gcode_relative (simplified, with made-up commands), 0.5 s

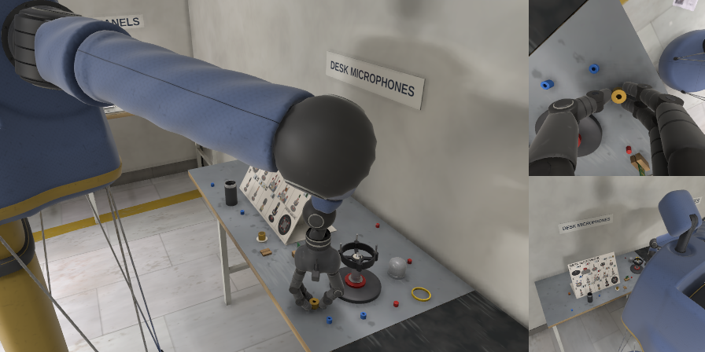R 496 -501 26, 0 0 -100, -67 74 0, 15, tips 0 -19 176, 15 19 178, -15 18 178. Base. Camera -54 -1106 797, 49 74 -45, 82 -57 -3

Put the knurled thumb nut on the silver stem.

G91 G1 X0.4 Y0.4 Z13.4 A0.1 B0.1 C2.0 S0.1
M100 (thumb) 0.0 2.6 0.1
M100 (index) 0.0 -2.4 -0.5
M100 (middle) 0.0 -1.1 -0.9
